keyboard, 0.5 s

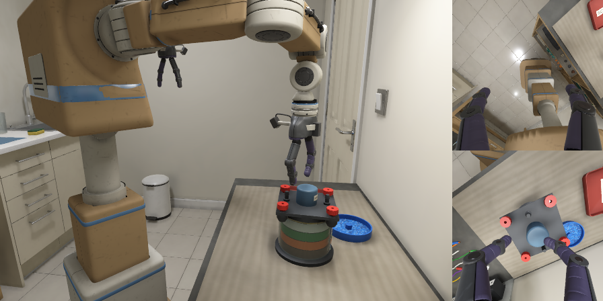R 180 238 659, 0 100 1, 66 0 75, 55, tips 0 -36 147, 0 36 147. L -222 25 1124, 0 100 0, 67 0 -75, 126, tips 0 75 146, 0 -74 147. Base. Camera 467, 0 25 97, 100 2 0

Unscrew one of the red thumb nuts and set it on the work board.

R> a42 f20 s26 e36 x33 thumb 0 13 -2 index 0 -15 -3
